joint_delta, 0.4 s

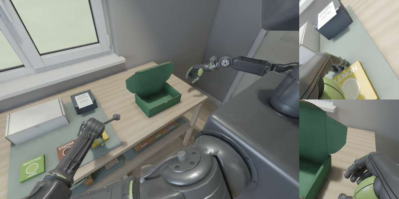R joints 2 77 -9 111 80 -39 35, 465 -337 917, 11 49 -86, 99 -10 6, 31, tips 15 24 124, 21 70 125, 4 70 125, -13 70 122, -27 72 109. L joints 49 62 -70 107 36 -56 59, 493 295 802, 0 0 -100, -100 -3 0, 96, tips 15 12 123, 21 -106 124, 3 -106 125, -13 -107 122, -28 -104 102. Torso joints 404. Base. Camera 30 326 1425, 58 -45 -68, -59 -80 2

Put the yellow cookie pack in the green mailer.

R500500500500500500500501t500500500m500500500r500501500l499499500 L500500500499502500498482t500486501i500510501m501515500r500511500l500508505
